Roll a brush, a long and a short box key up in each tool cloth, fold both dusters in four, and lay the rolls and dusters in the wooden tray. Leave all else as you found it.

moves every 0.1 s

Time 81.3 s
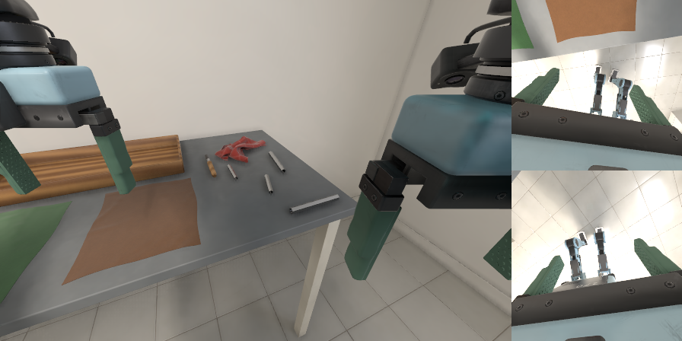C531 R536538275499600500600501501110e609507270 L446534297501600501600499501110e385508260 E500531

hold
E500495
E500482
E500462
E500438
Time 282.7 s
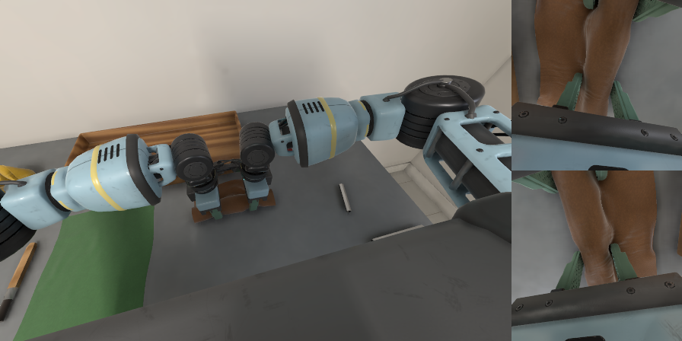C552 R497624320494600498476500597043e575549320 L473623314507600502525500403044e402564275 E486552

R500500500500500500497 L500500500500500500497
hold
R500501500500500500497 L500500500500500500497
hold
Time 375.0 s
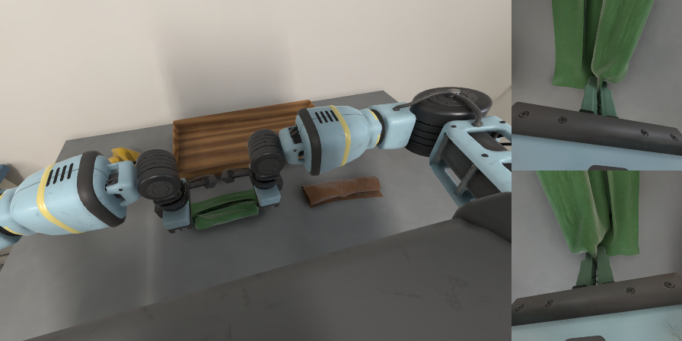C552 R506625317500600500474500597004e581553319 L456624303500600500526500404003e389565266 E486552

R501487497497499499500 L500486498497500499500
R501482496496499498500 L500482497496500499500
R501481493495500498500 L501481493495501499500
R503482489493500498500 L503482490493501498500
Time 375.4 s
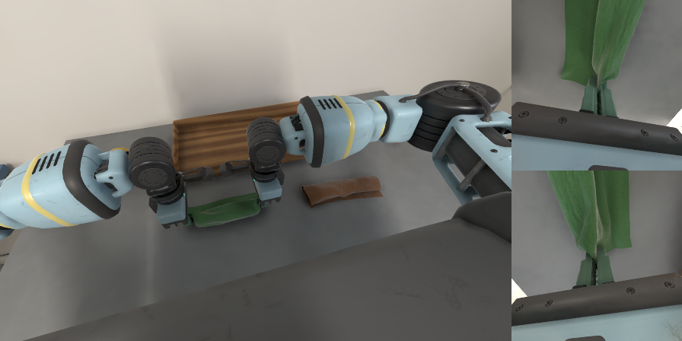C552 R506618314502600494474506596004e581550319 L456617301502600494526494404003e388562266 E486552

R504484486492500498500 L504484486492500498500
R504485484491500498500 L504485484491500498500
R505487482491500498500 L504487482490500498500
R505489481491500498500 L505489481490500498500
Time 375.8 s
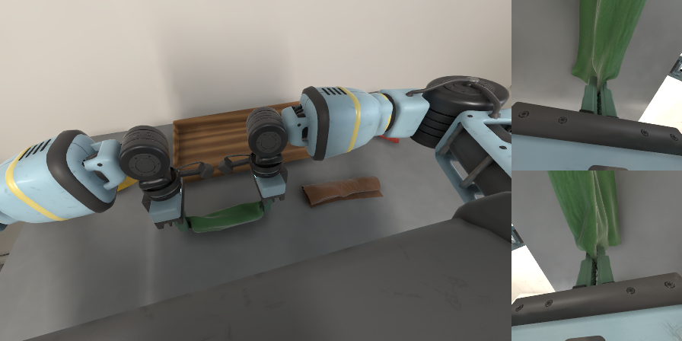C552 R508611308505598481474519595004e582548319 L458610294505598481525480405003e389560267 E486552

R505492480491500497500e501498500 L506492480491500498500
R506495479491500497500e501499500 L505495479492500498500
R506497478492500498500e502502499 L505497478492500498500
R506498478492500498500e502504499 L505498478492500498500
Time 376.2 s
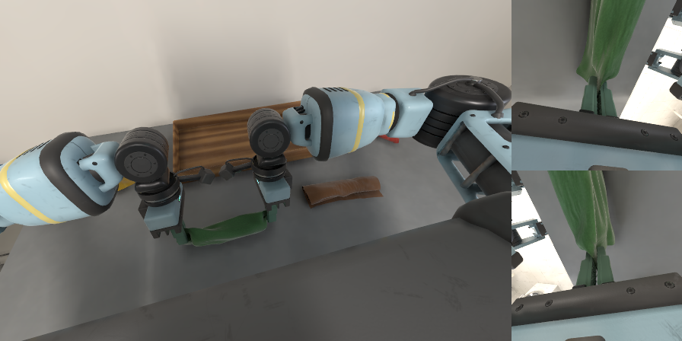C552 R510609298508595469475532591004e583548319 L460608285508595469524468408003e388561266 E486552

R506498478492500498500 L506498478492500498500
R505499479493500498500 L505499479493500498500
R504499483494500499500 L504499483494500498500
R503499488495500499500 L503499488495500498500
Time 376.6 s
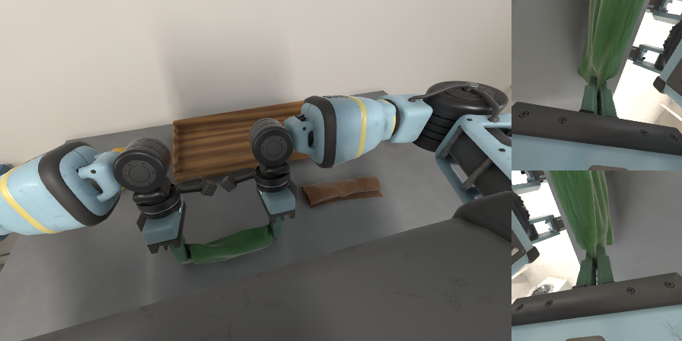C552 R513608290511591460476542588004e583550319 L463607276511591460523458412003e388564265 E486552

L502499494
R501500499
L500500500
hold
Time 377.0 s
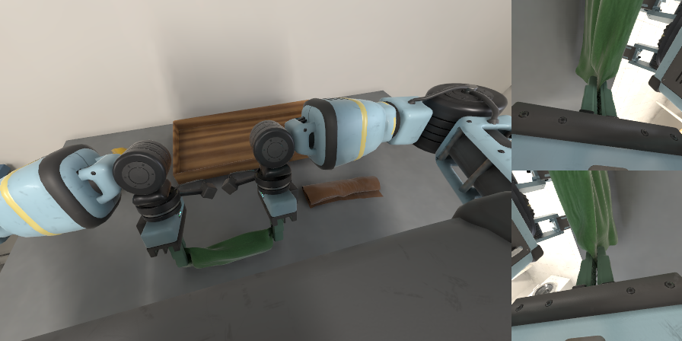C552 R513608288511590458476544587004e584551319 L463607275512590458523456413003e388564265 E486552

hold
hold
hold
hold
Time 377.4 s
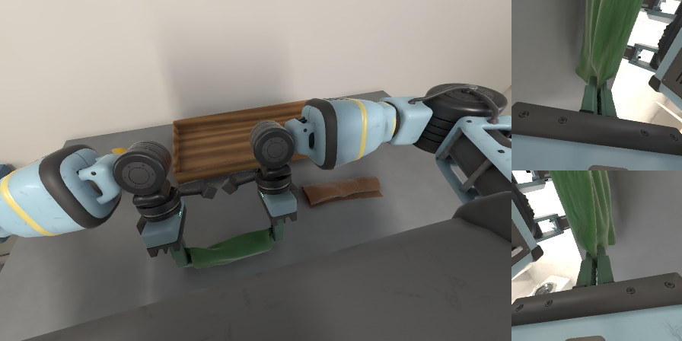C552 R513608288511590458476544587004e584551319 L463607275512590458523456413003e388564265 E486552

hold
hold
hold
R495505515502500500500 L496505516502500501500
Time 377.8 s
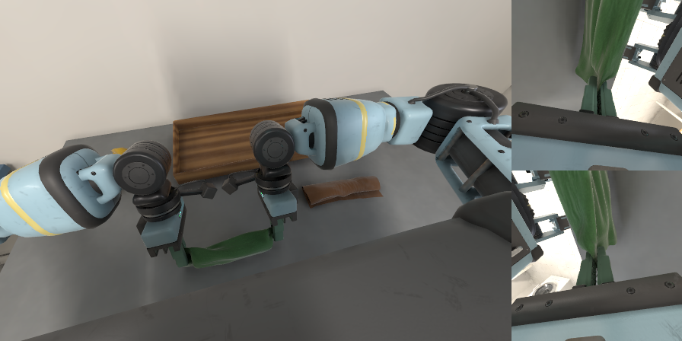C552 R513608289511590458476543587004e584551319 L463607276512590458523456413003e388564265 E486552

R491510531504500501500 L492510531504500502500e504496505
R490512537505500501500 L491512537506500502500e504495506
R490513537507500502500 L491513537508500502500
R490515536511500503500e493498502 L491516536511500503500
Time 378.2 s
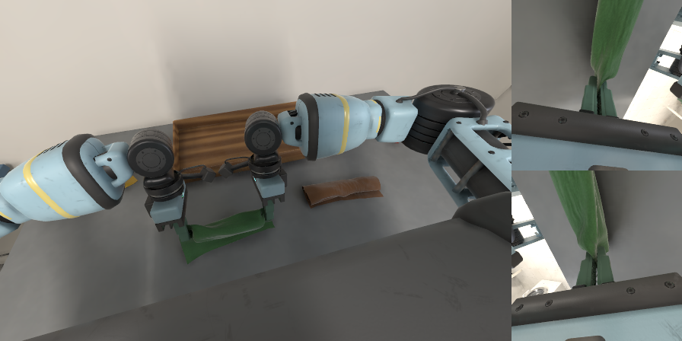C552 R508614305509594466476535591004e580552319 L459613291508594467524466409003e390563267 E486552

R490517536514500504500e494497501 L491517537513500503500
R490517536515500504500 L491517536515500503500
R491516536515500504500 L491516536516500504500
R491514535516500504500 L491514535516500504500
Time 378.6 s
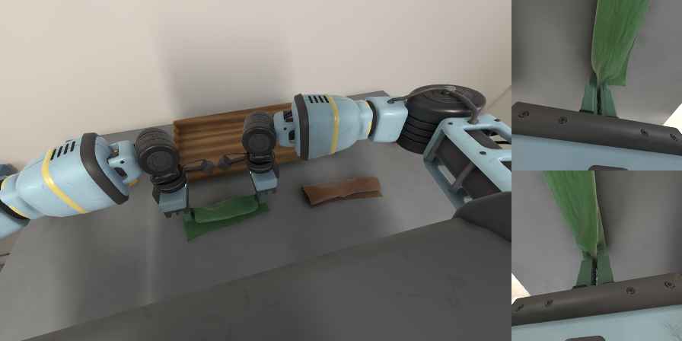C552 R504621321504599488474513596004e578552320 L454620308503599488526488404003e391563268 E486552

R491510533515500504500 L492511533515500503500
R494506520509500503500 L496506520510500502500
L499502507
hold
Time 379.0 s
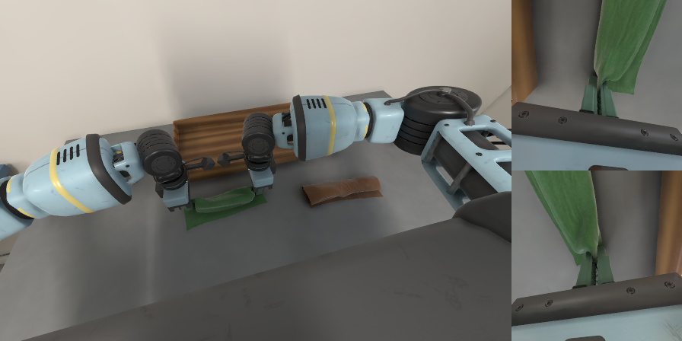C552 R502624328500600499474501597004e577553320 L453623315500600500526500403003e392564268 E486552

hold
hold
hold
hold
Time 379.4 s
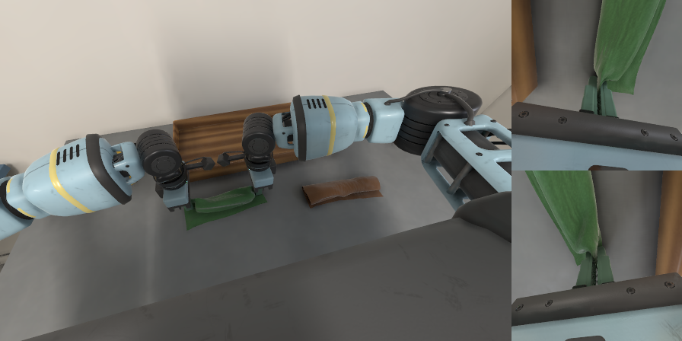C552 R502623328500600499474501597004e577553320 L453623315500600500526500403003e392564268 E486552

hold
hold
hold
hold
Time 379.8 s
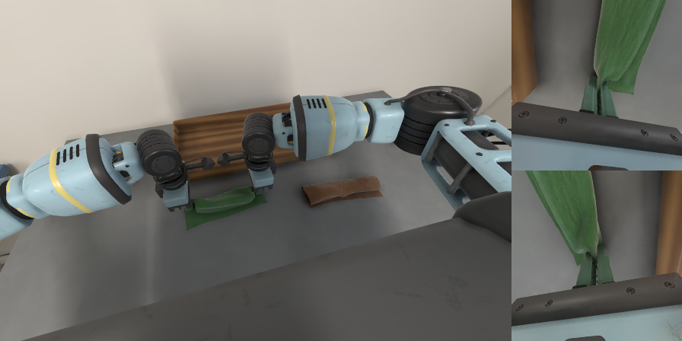C552 R502623328500600499474501597004e577553320 L453622315500600500526500403003e392564268 E486552

hold
hold
hold
hold
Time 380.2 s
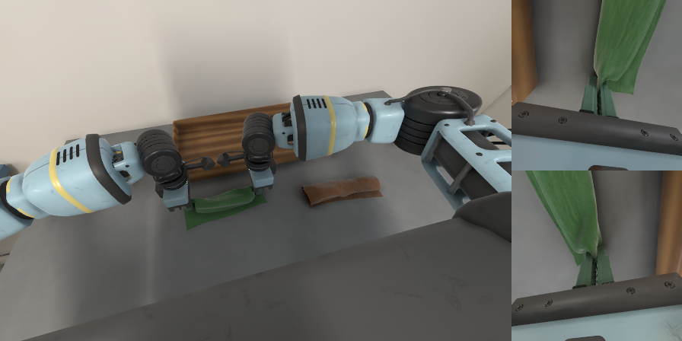C552 R502623328500600499474501597004e577553320 L453622315500600500526500403003e392564268 E486552

hold
hold
hold
hold
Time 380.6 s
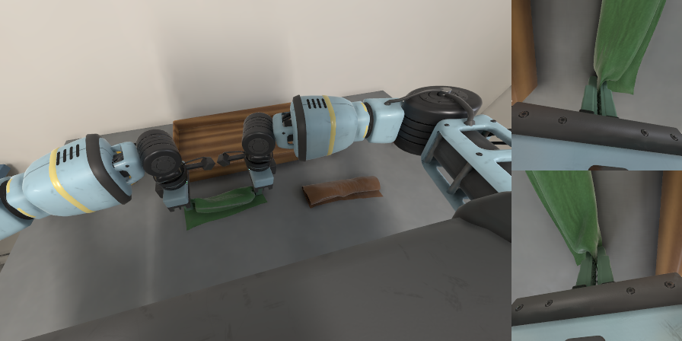C552 R502623328500600499474501597004e577553320 L453622315500600500526500403003e392564268 E486552

hold
hold
hold
hold
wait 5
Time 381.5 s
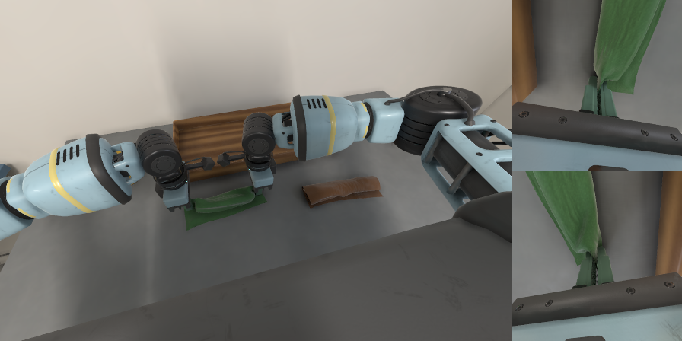C552 R502623328500600499474501597004e577553320 L453622315500600500526500403003e392564268 E486552

hold
hold
hold
hold
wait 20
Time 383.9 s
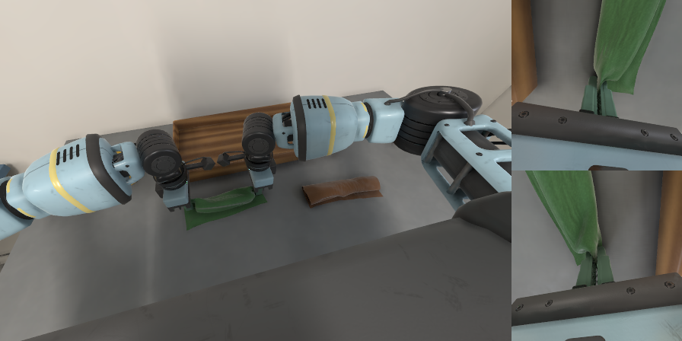C552 R502623328500600499474501597004e577553320 L453622315500600500526500403003e392564268 E486552

hold
hold
hold
hold
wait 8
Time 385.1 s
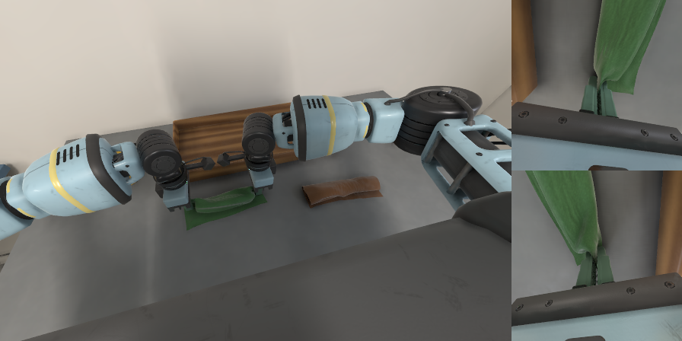C552 R502623328500600499474501597004e577553320 L453622315500600500526500403003e392564268 E486552

hold
hold
hold
hold
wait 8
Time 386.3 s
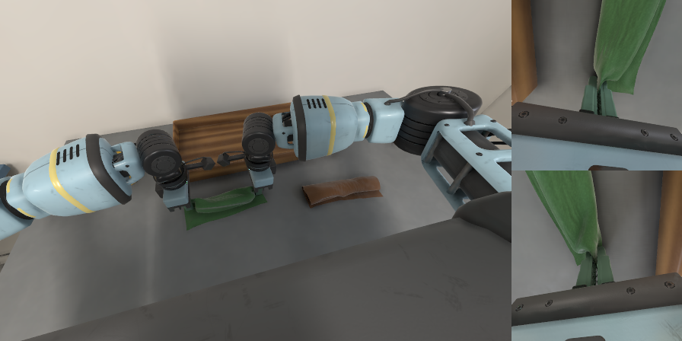C552 R502623328500600499474501597004e577553320 L453622315500600500526500403003e392564268 E486552

hold
hold
hold
hold
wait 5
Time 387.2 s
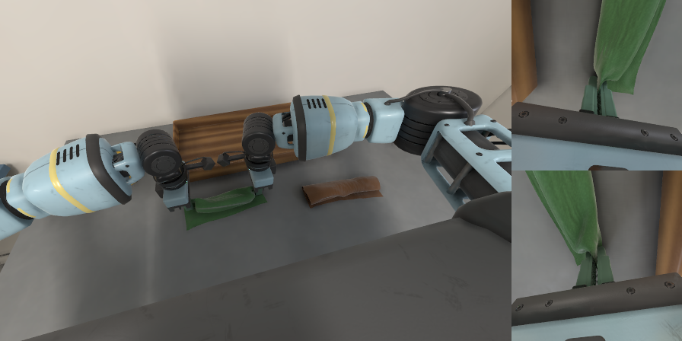C552 R502623328500600499474501597004e577553320 L453622315500600500526500403003e392564268 E486552

hold
hold
hold
hold
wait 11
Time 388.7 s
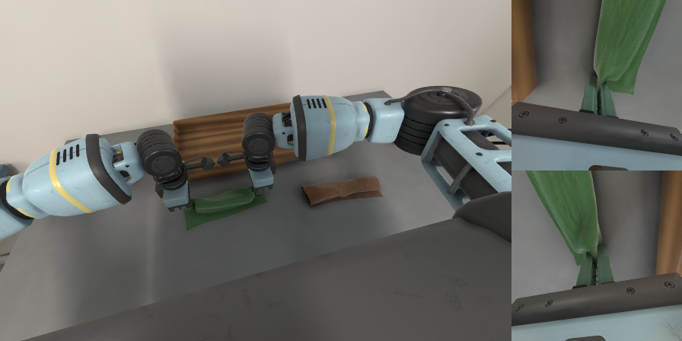C552 R502623328500600499474501597004e577553320 L453622315500600500526500403003e392564268 E486552

hold
hold
hold
hold
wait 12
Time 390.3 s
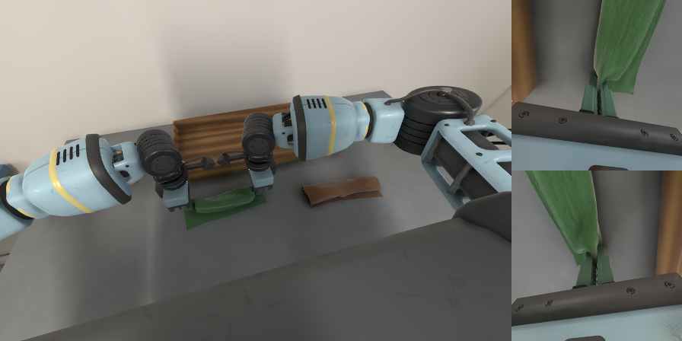C552 R502623328500600499474501597004e577553320 L453622315500600500526500403003e392564268 E486552

hold
hold
hold
hold
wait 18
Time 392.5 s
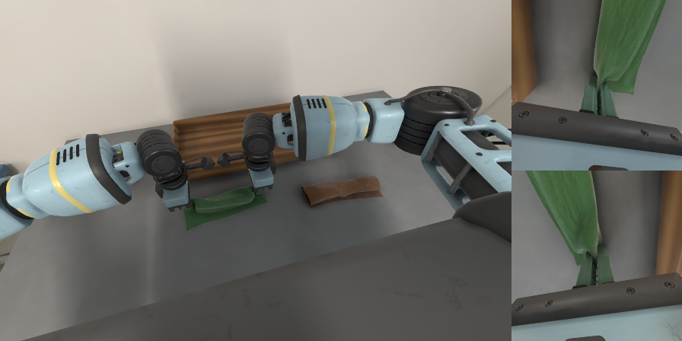C552 R502623328500600499474501597004e577553320 L453622315500600500526500403003e392564268 E486552

hold
hold
hold
hold
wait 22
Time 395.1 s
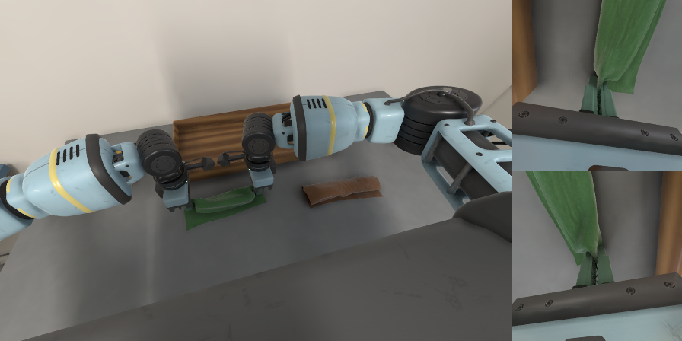C552 R502623328500600499474501597004e577553320 L453622315500600500526500403003e392564268 E486552

hold
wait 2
R500500500504500501500 L500500500503500501500
R500500500507501502500 L500500500507500502500
R501500499510501503500e505495500 L500499499510500502500
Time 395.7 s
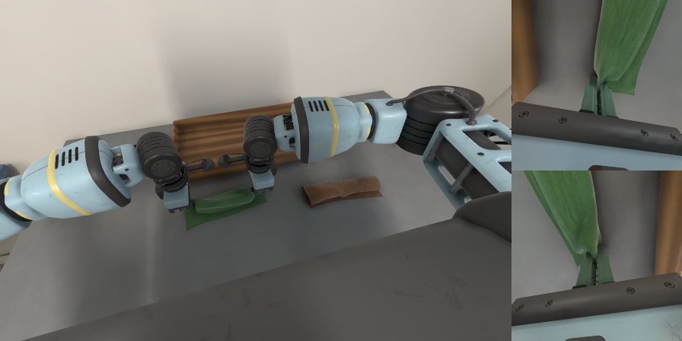C552 R502623328499600504474496597004e578552320 L453623315498600505526505404003e391564268 E486552

R501500499513500503500 L500499499513500503500
R500499499515500503500 L499499499514500504500e494497496
R500498499514500504500 L500499499514500504500
R500499499514500504500 L500499499514500503500
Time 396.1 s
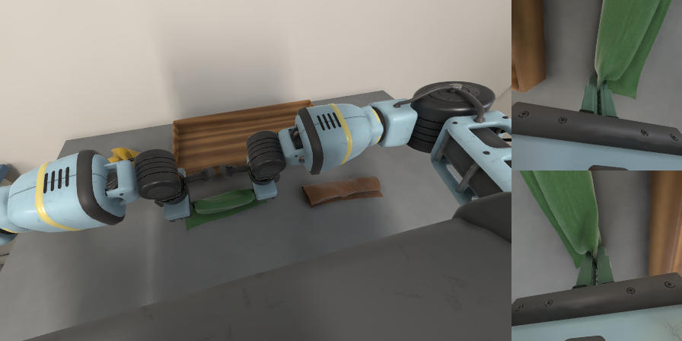C552 R502623327494597525475474593004e581551319 L452622314493597525525526407003e389563266 E486552

R500499499514500504500 L501499498514500503500
R501498499514500504500 L500498498514500503500
R501498498514500504500 L500498498514500504500
R501498498515500504500 L501499498514500504500
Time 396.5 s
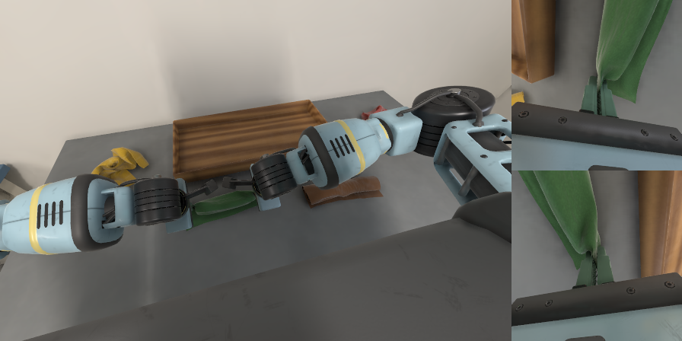C552 R503622327488589545477454586004e582553319 L452621313488589545523546414003e387565264 E486552

R501499498515500503500 L501498498514500503500
R500498498514501503500 L501498498514500503500
R500498498514501504500e494506500 L501497498514500504500
R501498498512500503500 L501498498512500503500
